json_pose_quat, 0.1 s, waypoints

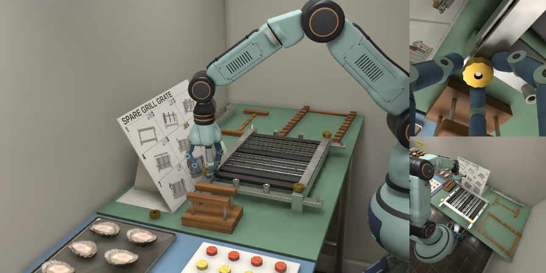R 524 24 81, 0 0 -100, -99 16 0, 34, tips 0 -25 146, 21 13 147, -22 13 147. Base. Camera 328 1188 664, 16 -91 -38, -99 -15 -4
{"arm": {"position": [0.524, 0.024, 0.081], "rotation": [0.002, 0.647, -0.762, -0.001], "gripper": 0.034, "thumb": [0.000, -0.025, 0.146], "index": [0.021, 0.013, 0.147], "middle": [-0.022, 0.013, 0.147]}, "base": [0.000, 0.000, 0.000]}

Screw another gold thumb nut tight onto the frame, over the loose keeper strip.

{"arm": {"position": [0.524, 0.023, 0.081], "rotation": [0.002, 0.646, -0.763, -0.001], "gripper": 0.011, "thumb": [0.000, -0.017, 0.146], "index": [0.014, 0.008, 0.147], "middle": [-0.015, 0.009, 0.147]}}
